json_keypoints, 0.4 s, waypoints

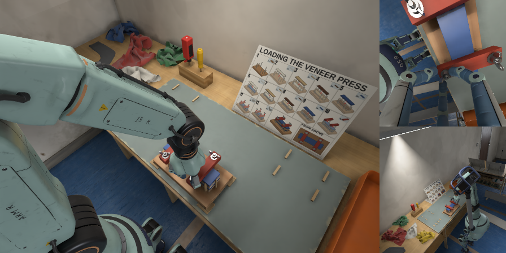R 266 -70 152, -1 0 -100, 57 -82 0, 26, tips 0 -20 147, 18 12 147, -18 11 147. Base. Camera 91 -270 741, 43 43 -79, 64 -76 -7
{"arm": {"points": [266.8, -69.0, 271.6, 252.5, -50.6, 151.6, 279.0, -88.4, 151.6], "thumb": [0.0, -20.4, 147.1], "index": [17.8, 12.0, 146.8], "middle": [-18.4, 10.9, 146.9]}, "base": [0.0, 0.0, 0.000]}

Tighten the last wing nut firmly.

{"arm": {"points": [268.6, -67.7, 271.6, 262.7, -53.0, 151.6, 272.1, -82.9, 151.6], "index": [14.0, 15.6, 146.9], "middle": [-12.4, 0.9, 142.8]}, "base": [-0.1, -0.1, 0.000]}
